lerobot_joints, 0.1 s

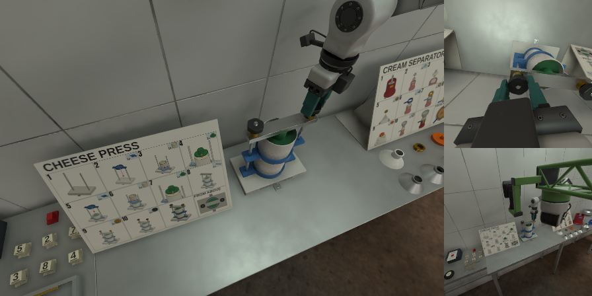R joints 62 111 -126 92 -66 56 -3, 788 -192 276, 0 0 -100, -32 95 0, 41. Torso joints 609. Base. Camera 508 169 667, 52 -20 -83, -36 -93 0
{"j1.pos": 61.6, "j2.pos": 111.1, "j3.pos": -126.2, "j4.pos": 91.8, "j5.pos": -65.6, "j6.pos": 55.7, "j7.pos": -2.9, "grip.pos": 44, "t1.pos": 608.6, "forward.pos": 0.0, "left.pos": 0.0, "turn_left.pos": 0.0}

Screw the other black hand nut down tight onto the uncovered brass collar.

{"j1.pos": 59.9, "j2.pos": 113.5, "j3.pos": -130.1, "j4.pos": 92.5, "j5.pos": -62.1, "j6.pos": 52.5, "j7.pos": 26.7, "grip.pos": 33, "t1.pos": 608.5, "forward.pos": 0.0, "left.pos": -0.1, "turn_left.pos": 0.0}
